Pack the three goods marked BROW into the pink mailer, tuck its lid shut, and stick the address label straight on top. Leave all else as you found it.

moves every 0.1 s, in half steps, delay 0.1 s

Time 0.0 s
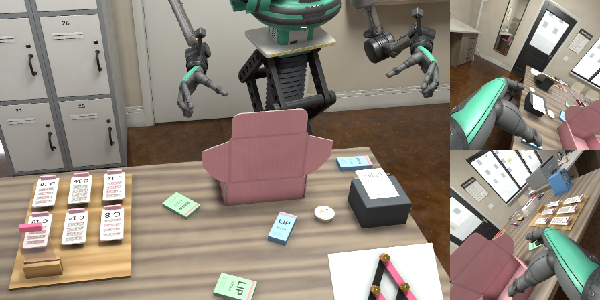C537 R492686560559525423420504440096t515488623i521606624m504606625r487607622l472604602e457603642 L632675570426539445443508582096t515512623i521394624m504394625r487393622l472396602e648706688

hold
Lm500502500
Li498500500m500519499r500511501l500502501
Li496500500m500544485r500542494l502524507
Li495500500m502555462r502563467l506554496
Lm502540456r503550448l507561468
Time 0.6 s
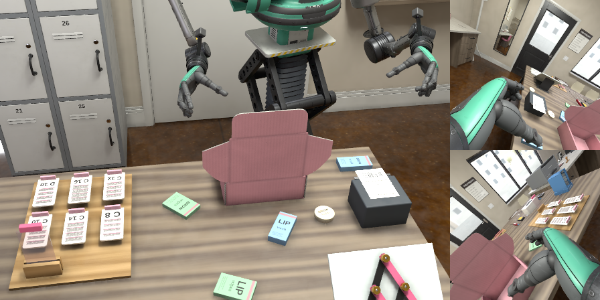C537 R492686560559525423420504440096t515488623i521606624m504606625r487607622l472604602e457603642 L632675570426539445443508582086t515512623i518395624m504428617r487423620l473411608e648706688

Li498500500r502523457l505538455
Ll501511465
Lm500501494l500500486
Li500501500m500500495r500499495l500499494
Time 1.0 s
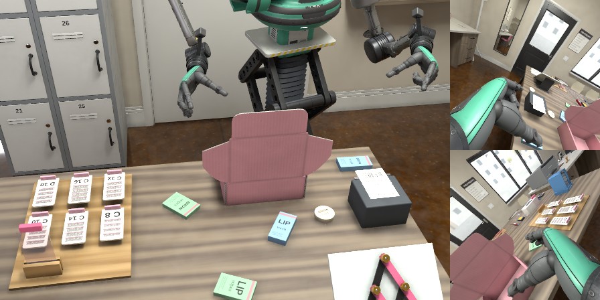C537 R492686560559525423420504440096t515488623i521606624m504606625r487607622l472604602e457603642 L632675570426539445443508582072t515512623i515395624m506457579r490461570l478462564e648706688

L491510493502504496500t500494501i500506501
L477526484505508490500t500489501i500511501
L462544473509514483500t500488501i500514501
L451558464512518479500t500487500i500514500
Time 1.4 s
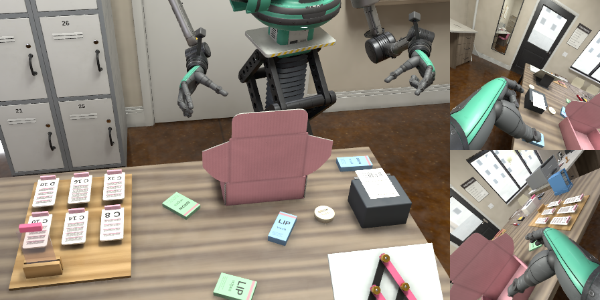C537 R492686560559525423420504440096t515488623i521606624m504606625r487607622l472604602e457603642 L629679568426544449447509584059t515504624i516404625m506456574r490460566l478461560e649705687

L445568460514522477500t500489500i500506500
L441570458514522475500t500494500i500504500
L440568456514522475500t500497500i500504500
L440568456514522475500t500494500i500509500m500500498r500500498l501500498
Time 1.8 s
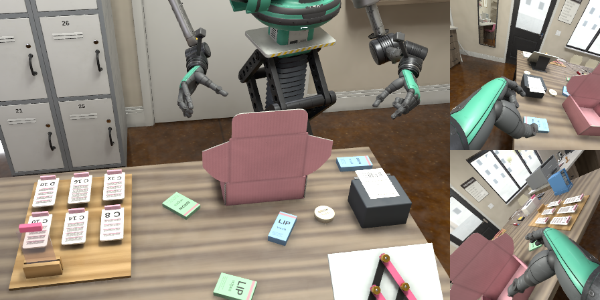C537 R492686560559525423420504440096t515488623i521606624m504606625r487607622l472604602e457603642 L617695560429562466463508593042t515493624i516414625m506456574r490460566l478461560e650702678

L441570458514522473500t500497500i500503500m501500500r500500499l501500499
L441570458512522473500t499500500i500497500m500500501r500500501e503464440
L449568462512520477500t500502500m500500501r500500501l500500501e517454440
L463564469510516479500t500502500e504462448
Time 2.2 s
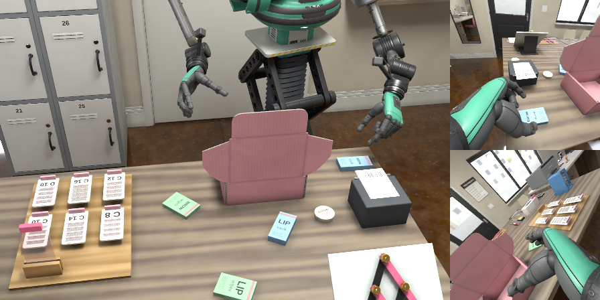C537 R492686560559525423420504440096t515488623i521606624m504606625r487607622l472604602e457603642 L604711551438577485481504598038t515490624i516417625m506457574r490460566l479461559e648697665

L474554480509514483500
L483542487507510487500
L492526495503506492500
hold
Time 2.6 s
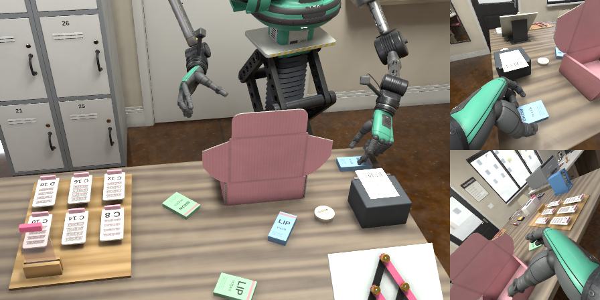C537 R492686560559525423420504440096t515488623i521606624m504606625r487607622l472604602e457603642 L599722548446584496490499600040t515491624i516415625m506456574r490460566l479461560e647691656

L500500500
hold
hold
L500504502
L502510502
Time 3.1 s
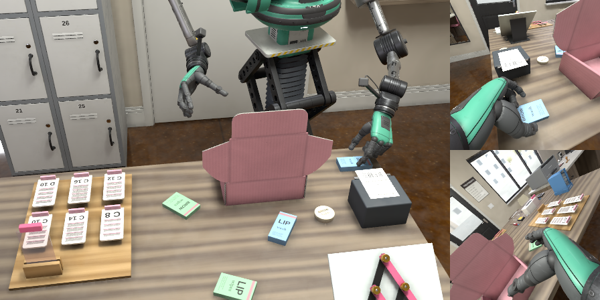C537 R492686560559525423420504440096t515488623i521606624m504606625r487607622l472604602e457603642 L599723548447585496491499600040t515491624i516415625m506456574r490460566l479461560e646690655

L504520502
L502530502t500499500i499501500
L500530500t500494500i499507500
L500522500t500488500i500512500
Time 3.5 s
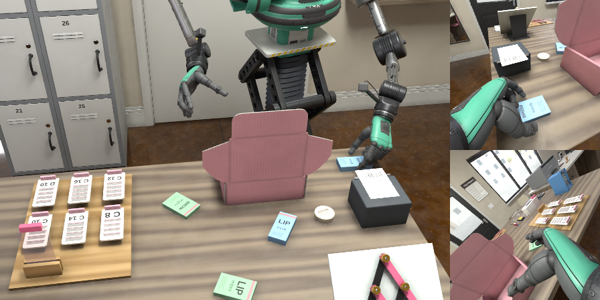C537 R492686560559525423420504440096t515488623i521606624m504606625r487607622l472604602e457603642 L600728548447585496491499600040t515491624i515416625m506456574r490460566l479461560e646691656

L500512500t500489500i500512500
Lt500490500i500510500
Lt500501500i500502500
Lt500496499i501506499m500500498r500500498l500500499
Lt501492498i502510498m500500497r500500497l501500497
Lt500490498i501510498m500500497
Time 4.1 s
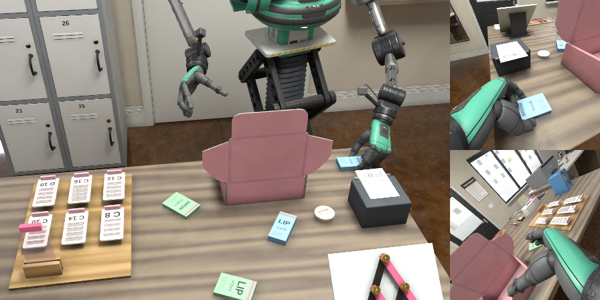C537 R492686560559525423420504440096t515488623i521606624m504606625r487607622l472604602e457603642 L600730548447585496491500600027t515483625i515425626m506457574r490460566l479461560e645692656

Lt501487498i501512498m500500497r500500497l501499497
Lm500500497r500500497l501499497
Lm500500497
L500484504m500500497r500500497l500500498
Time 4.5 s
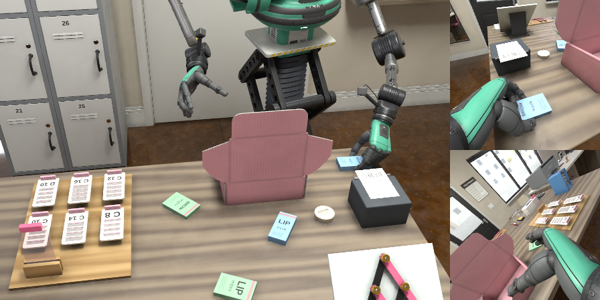C537 R492686560559525423420504440096t515488623i521606624m504606625r487607622l472604602e457603642 L599730548447585496491499600026t515482624i515427625m506456569r490460562l479460556e645692656

L503460512500498500500
L506438528500496500500m500500497r500499497l500500498
L508422550500494500500
R500498502 L509414565500492500500m500500497r500499498l500499498
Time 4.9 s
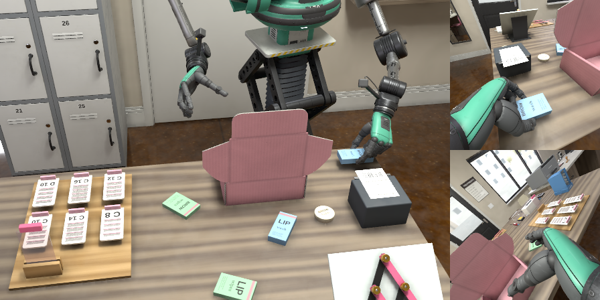C537 R492686560559525423420505440096t515488623i521606624m504606625r487607622l472604602e457603642 L600723551447585495489500599026t515482624i515426625m506456566r490460559l479460553e648692658

L510414571502492500500
L509418569502494502500
L509420565500494502500m500499499r499499499l500499499
L508432556500494500500
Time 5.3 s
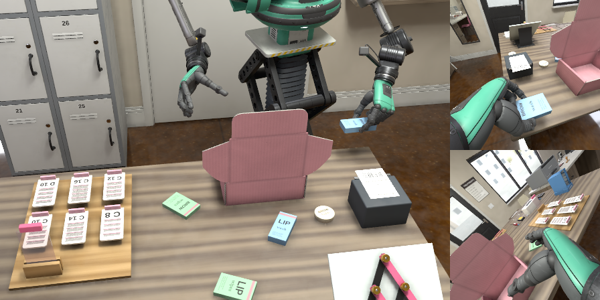C537 R492686561559525423420504440096t515488623i521606624m504606625r487607622l472604602e457603642 L602705565448585491483500599026t515482624i515426625m506456563r490459557l478459551e656694667

L507448542502496500500e523490510
L504470524r500498499
L501488510
L500498502
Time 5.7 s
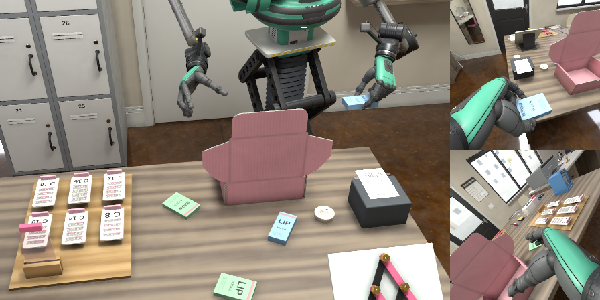C537 R492686561559525423420504440096t515488623i521606624m504606625r487607622l472604602e457603642 L604693574448585490480500598026t515482624i515426625m506455563r490458556l478458551e660693670

hold
hold
B501496495
B505486484
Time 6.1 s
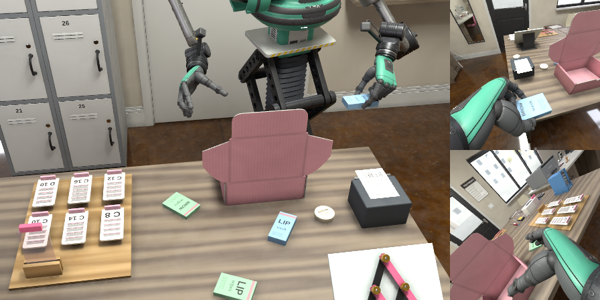C537 R492686560559525423420504440096t515488623i521606624m504606625r487607622l472604602e457603642 L604693575448585490480499598026t515482624i515426625m506455563r490457555l478458551e660692670

B509473468
B512461453
B515451441
B517444434
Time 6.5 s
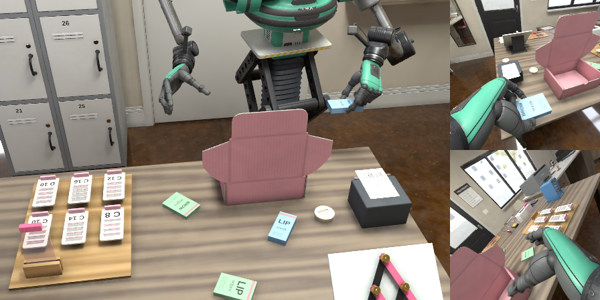C537 R474685561551526418415504448096t515488623i521606624m504606625r487607622l472604602e445603645 L587693565447584495489499599026t515482624i515426625m506455563r490457555l478458551e650692655

B517441431
B516443433
B515448438
B513456447
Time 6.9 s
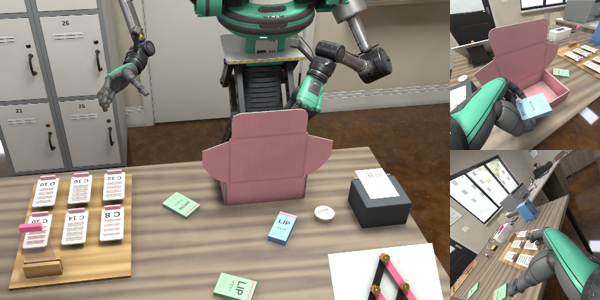C537 R428686566534526410406505466096t515488623i521606624m504606625r487607622l472604602e419603654 L540694548447585506509499600026t515482624i515426625m506455563r490457555l478458551e622692623

B510466459
B507479474
hold
hold
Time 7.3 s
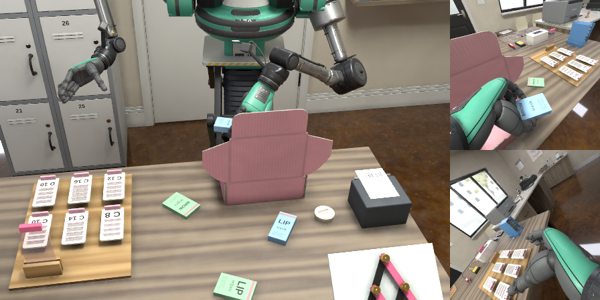C537 R401687575523525406403505478096t515488623i521606624m504606625r487607622l472604602e403603664 L509694543449585513522499598026t515482624i515426625m506455563r490457555l478458551e601692607

B500500500
Rm500498500
Ri498500500m500481499r500489501l500498501
Ri496500500m500456485r500458494l502476507
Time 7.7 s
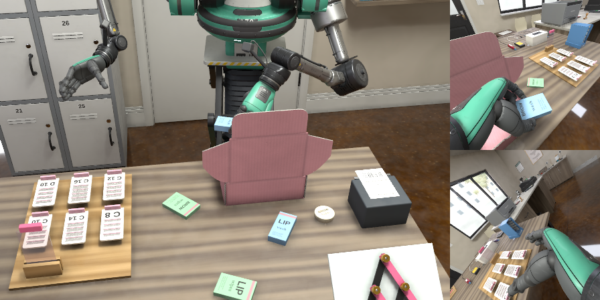C537 R403685576522526406402504478096t515488623i521606624m504606625r487607622l472604602e403603664 L511693543448585512522499597026t515482624i515426625m506455563r490457555l478458551e600692606

Ri495500500m502445462r502437467l506446496
Rm502459456r503450448l507439468
Ri498500500m502483469l505462455
Rl501489465
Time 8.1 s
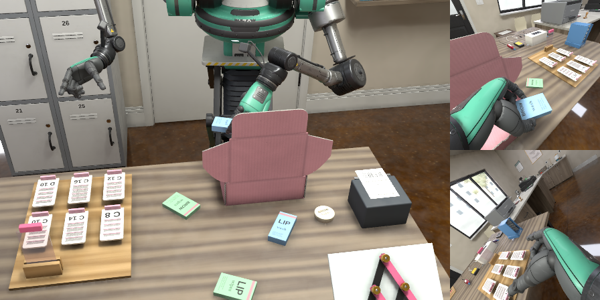C537 R401686576522525406402505478073t515488623i516605624m505547591r489543590l477549597e403603664 L509693543449585513522499597026t515482624i515426625m506455563r490457555l478458551e600692606

Rm500499494l500500486
Rm500500496r500500495l501500495
Rl501501496
R502498498498502496500r500501497l500501497
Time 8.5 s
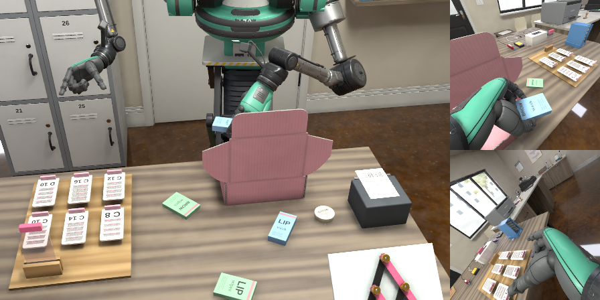C537 R401686576522525406402505478072t515488623i515606624m506543576r490540569l479538562e403603664 L509693543449585513522499597026t515482624i515426625m506455563r490457555l478458551e600692606

R502498494493504489500l500501499
R501498490490506481500
R499496488486508475500e492512497
R501496484484510469500e491516491
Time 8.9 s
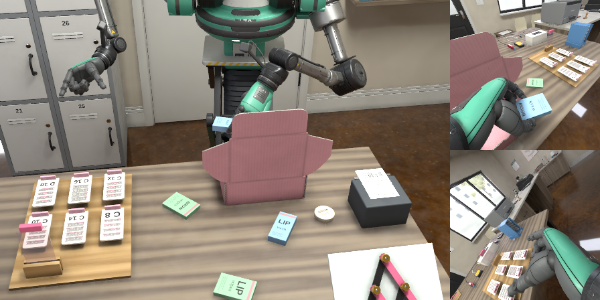C537 R402686574521520404403511481072t515488623i515606624m506544575r490540566l479539560e402605664 L509693543449585513522499597026t515482624i515426625m506455563r490457555l478458551e600692606

R501496482479512462500e487522491
R500496478474514454500e485528493
R502496476472516446500e485534489
R502500476469518440500e483538489
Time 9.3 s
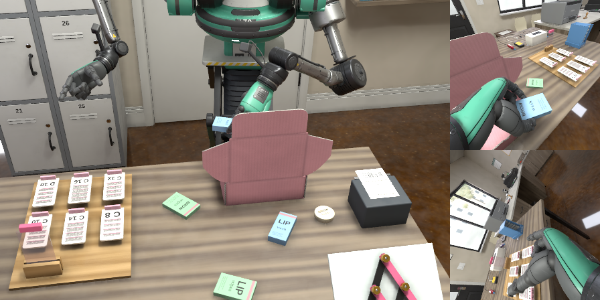C537 R401684570515499401408536485072t515488623i515606624m506544575r490540566l479539560e400609662 L509693543449585513522499597026t515482624i515426625m506455563r490457555l478458551e600692606

R500498474467520434500e485542489
R502502474462522429500e483542487
R504506474460524425500e484548481
R504510476460526421500e487552483
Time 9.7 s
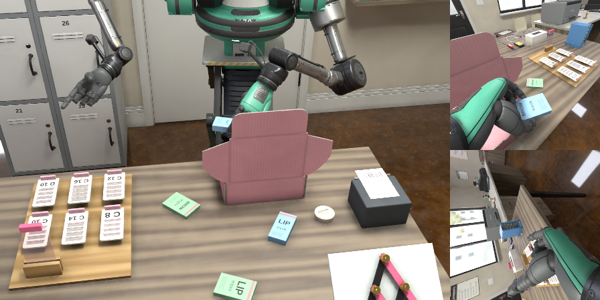C537 R401683565492471405432572483072t515488623i515606624m506544575r490540566l479539560e396618660 L509693543449585513522499597026t515482624i515426625m506455563r490457555l478458551e600692606

R508514475457526415500e489554483
R512518475453528411500e490556477
R518522475453530409500e494558470
R524526474453530407500
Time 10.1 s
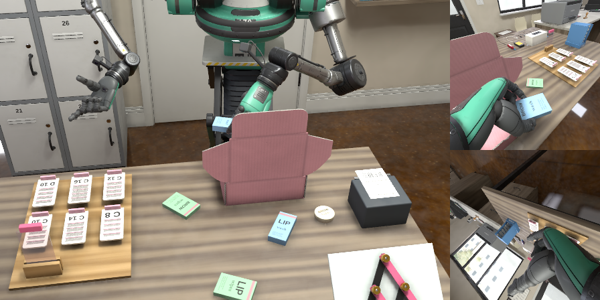C537 R401686560451459423480591464072t515488623i515606624m506544575r490540566l479539560e393630655 L509693543449585513522499597026t515482624i515426625m506455563r490457555l478458551e600692606

R532530473453532405500 L500500500
R540532473454534403500
R550532472454534403500
R558530473456536403500
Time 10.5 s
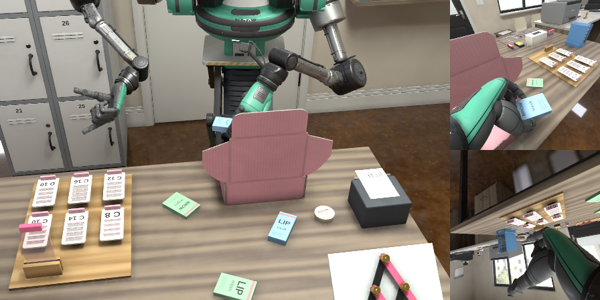C537 R406693555413486452527569433072t515488623i515606624m506544575r490540566l479539560e393643649 L509693543449585513522499597026t515482624i515426625m506455563r490457555l478458551e600692606

R566526473458538403500
R574522472460540405500
R578516472463540409500
R582510472467540410500
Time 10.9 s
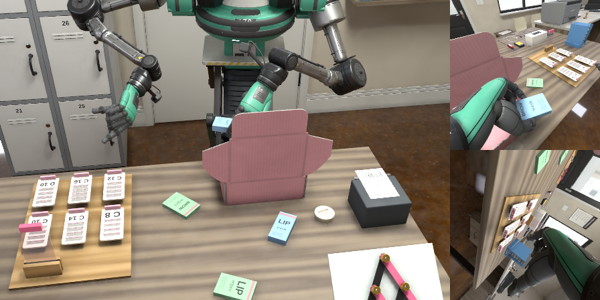C537 R420702550412540475535518408072t515488623i515606624m506544575r490540566l479539560e396655641 L509693543449585513522499597026t515482624i515426625m506455563r490457555l478458551e600692606

R582504474471540412500e521544466
R582498474475540416500e523538466
R580490476478540421500e525536466
R579486478482538427500e524534470
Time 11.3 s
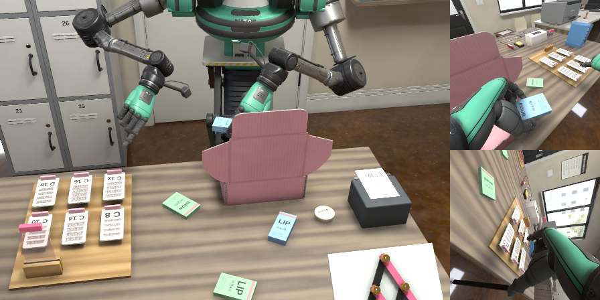C537 R439705544448584484503483402072t515488623i515606624m506544575r490540566l479539560e400665634 L509693543449585513522499597026t515482624i515426625m506455563r490457555l478458551e600693606

R573484482487536431500e524530472
R567480483489532437500e524526474
R561478485492530442500e524524476
R553480488494528448500e522522478
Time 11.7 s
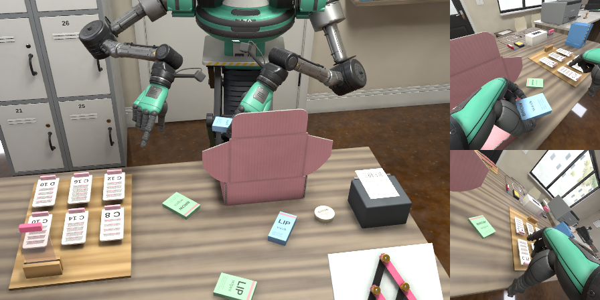C537 R457702539491598482466480408072t515488623i515606624m506544575r490540566l479539560e406672627 L509693543449585513522499597026t515482624i515426625m506455563r490457555l478458551e600692606

R547480490497524456500e521516480
R540482493497522462500e519514484
R532482494498518468500e515510487
R524488496500512476500e511508489
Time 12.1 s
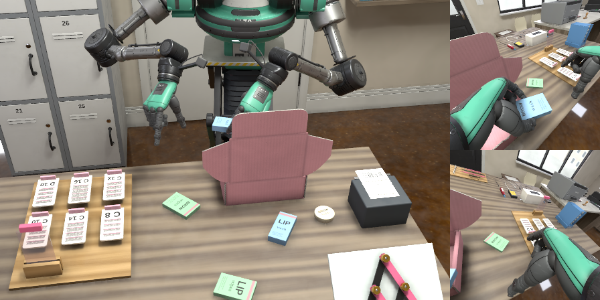C537 R469697537520595477444492418072t515488623i515606624m506544575r490540566l479539560e411676623 L509693543449585513522499597026t515482624i515426625m506455563r490457555l478458551e600692606

R518490497501510484500e509506491
R512494497499506490500
R506496500
R500498502500500498500
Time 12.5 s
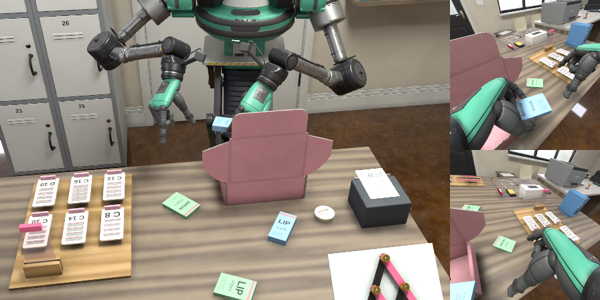C537 R474695536531592475437500422072t515488623i515606624m506544575r490540566l479539560e413677621 L509693543449585513522499597026t515482624i515426625m506455563r490457555l478458551e600692606

hold
hold
R501518482t500501500i500499500 L513508489500498500500
R503536462t500506502i500494502 L526518474500496500500
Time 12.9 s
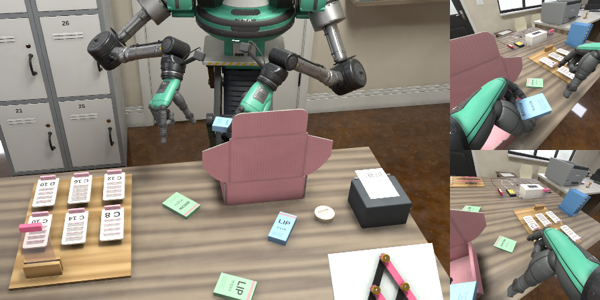C537 R474695536532591475437501422072t515488623i515606624m506544575r490540566l479539560e412677622 L509693543449585513522499597026t515482624i515426625m506455563r490457555l478458551e600692606

R505552441500498502500t500512501i500489501 L539528459500494500500
R504562427t500513501i500491501 L546536450500492502500
R504568421500498500500t500506500 L546540448500490502500
R506568423t500503500i500496500 L538540453500490500500
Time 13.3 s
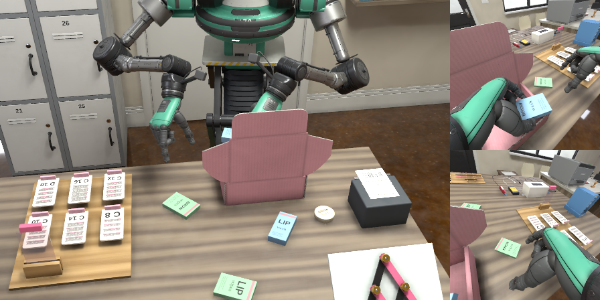C537 R474706524532592476438501422055t515499625i516595626m506544575r490540566l479539560e418681618 L517699535448585511518499598026t515482624i515426625m506455563r490457555l478458551e603692608

R505562431498498500500t500503500i500494500m500500499r500500499 L527532462
R506556443t500513501i500486501m500500497r500500497l500500498e532508473 L516522475498496500500t500489499
R503544456t500502500i500497500m500499500r500500499l500500499 L507510487
R502534470t500498500i500504500m500500501r500500501l500500501 L504502498500498500500
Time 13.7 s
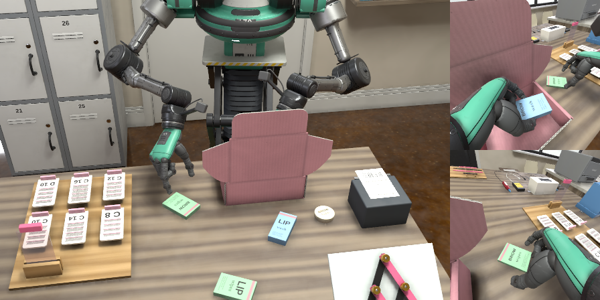C537 R475720510532592476439501421045t515505625i516587626m506544573r490540565l479539559e427684611 L523706526447584508513499599026t515482624i515426625m506455563r490457555l478458551e604693609

R501516484t500494499l500500501 L500496500
hold
hold
hold
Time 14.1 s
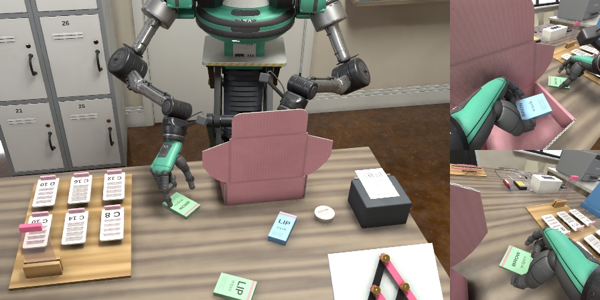C537 R476724505532591476439501421049t515503624i515591626m506544574r490540566l479539560e430685609 L523707525447584508513499599026t515482625i515427625m506455563r490457555l478458551e604693609

R500510498 L500524502
R500520496 L500548502
R500524498 L500568502
R500522500t500503500i500499500 L500574500
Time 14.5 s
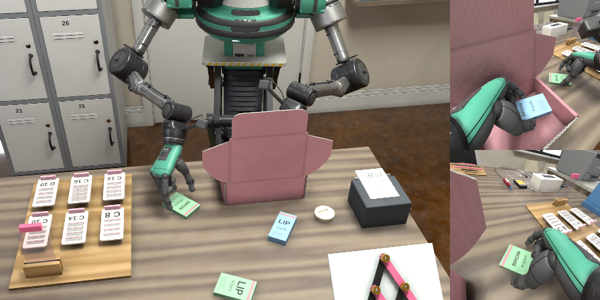C537 R476727505532591476439501421050t515503624i515591626m506544574r490540566l479539560e430685609 L523714526447584508513499599026t515482625i515427625m506455563r490457555l478458551e604694610

R500518500t500509500i500493500 L500564502
R500512500t500512500i500490500 L500548502
R500506500t500512500i500490500 L500534500
Rt500509500i500490500 L500524500t501491499i501509499
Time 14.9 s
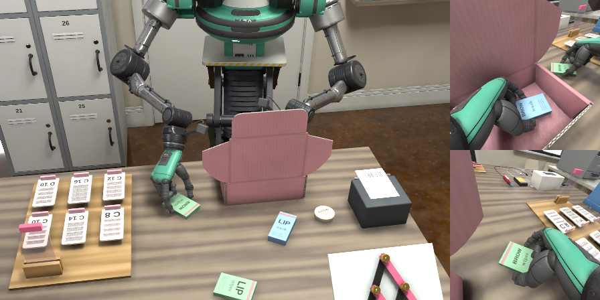C537 R476731505532591476439501421037t515512624i516583626m506544574r490540566l479539560e431687610 L523727526447584508513499599026t515482625i515427625m506455563r490457555l478458551e603697614

R500500500t499500500i500499500 L500514500t500497500i500503500
Rt500504500i500495500m500500498r500500498l500500499 L500506500t500501500i500499500
Rt501509499i501491499m500500497r500500497l501500497 L500502500t500501500i500499500
Rt501510499i501490499m500500497 Lt500502500i500498500
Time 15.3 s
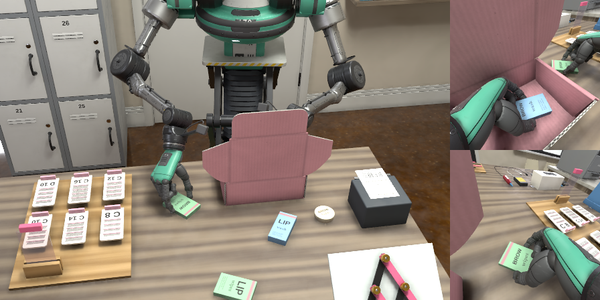C537 R476731505532591476439501421035t515513625i515582626m506544573r490540565l479539559e431687610 L523729526447584507513499599029t515484625i515425626m506455563r490457555l478458551e602698615

Rt501512499i501488499m500500497r500500497l501501497 Lt500502500i500498500
Rt500512499i500488499m500500497r500500497 Lt500505500i500494500m500500502r500501501l500501501
Rm500500497l500500498 Lm500501506r500501502
Rm500500497r500500497l500500498 Lr500502506l500501504
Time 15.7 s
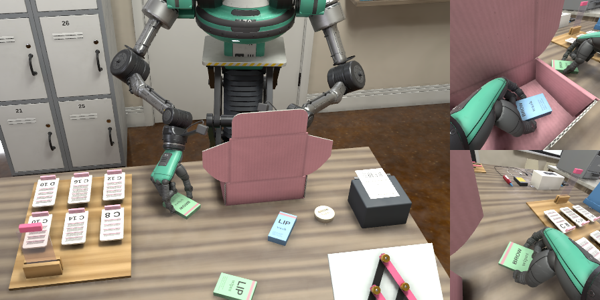C537 R476731505532591476439501421034t515514625i515581626m506544569r490540561l479540556e431687610 L523729526447584507513499599034t515487625i515421626m506456564r490457556l478459551e602698615

R500488502500496500500 L500486500t501500500m500500506r500501504
R500466504500492500500m500500497r500500497l500501498 L500460500m500500506r500502506l501501506
R503444514500484500500 L498434502498502498500t500505500i500494500r500501505
R508430529500474500500m500500497r499501498l500501498 L494414506496508494500m500500503l501501504
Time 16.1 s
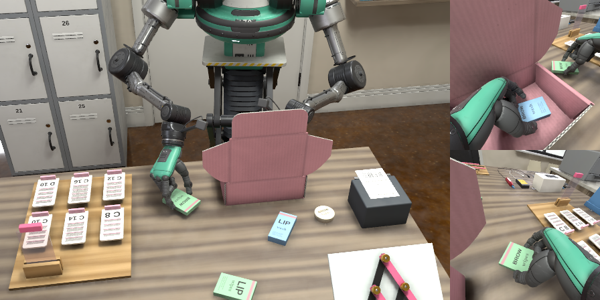C537 R476726505533591477442501418034t515514625i515581626m506544566r491540558l479541553e430686610 L523724525447584507513499599036t515488625i515418626m506456572r490460563l478460557e602697614

R517428543500466500500e455470514 L503402516493514490500r500500502
R526432550500464500500e457468513 L522398522493518489500r500500501
R538440553502462500500m500501499r500501499l500501499 L544406525493520487500r500500501
R548448550502462500500 L564416525493520487500
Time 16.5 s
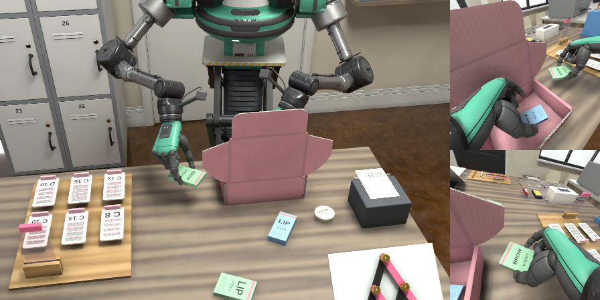C537 R480711515538591486464500407034t515514625i515581626m506544564r490541557l478541552e421680613 L526703529454589508523503597044t515494625i515413626m506456574r490460566l479461559e606692609

R560456546500462500500 L580426522493520487500
R571464541500462500500r500502499 L588432517491522489500
R579476532502462500500 L591438511491522489500
R584486522502464500500 L594442503491522487500
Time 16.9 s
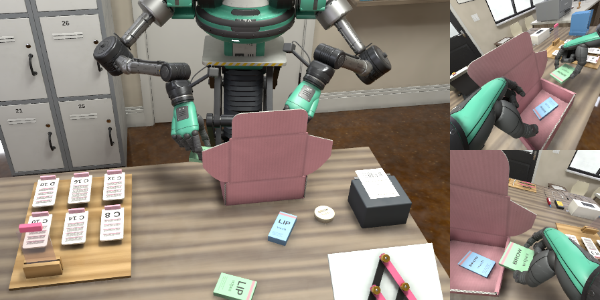C537 R494703525540592497491500400034t515514625i515581626m506545563r490543556l478542551e419677612 L544688533464593508538507592045t515494625i515413626m506456574r490460566l479461559e618684610

R587498511500464500500 L598448492491522485500
R589508503500462500500 L597454480493522485500
R586516497500464500500 L591462463493520487500
R582520494500466500500 L582474441491520487500
